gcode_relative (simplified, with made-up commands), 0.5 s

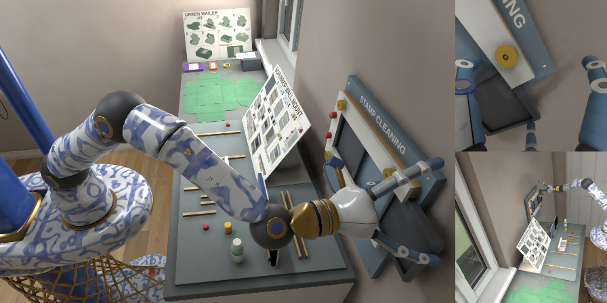R 787 -276 395, 100 8 1, 6 -86 51, 142, tips 0 -91 141, 79 45 141, -82 48 139. Base. Camera 460 -555 801, 3 74 -67, 100 -8 -4

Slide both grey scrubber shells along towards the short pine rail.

G91 G1 X-5.9 Y65.8 Z-1.6 A0.4 B0.4 C4.6 S142.1
M100 (middle) 0.1 0.4 0.5
